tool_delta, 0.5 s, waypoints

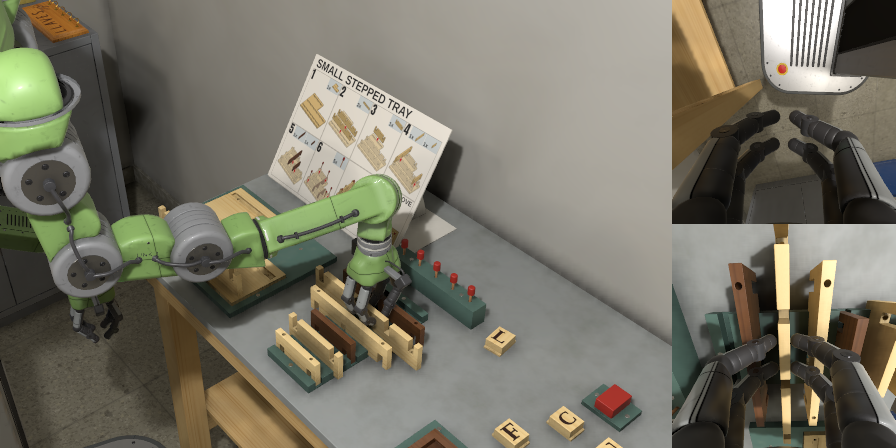R 63 1125 1209, 0 100 0, -77 0 -64, 15, tips 18 -15 146, 18 15 147, -18 15 147, -18 -15 147. L -509 1350 1390, 0 100 0, -91 0 -41, 9, tips 18 13 147, 18 -12 146, -18 -12 147, -18 13 146. Base. Camera 1980, 0 61 79, 100 0 0

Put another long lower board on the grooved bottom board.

R500500500500500500485t500515494i500477491m500476489r500524490 L500500500500500500501t500500500i500500500m500500500r500500501 B500500500
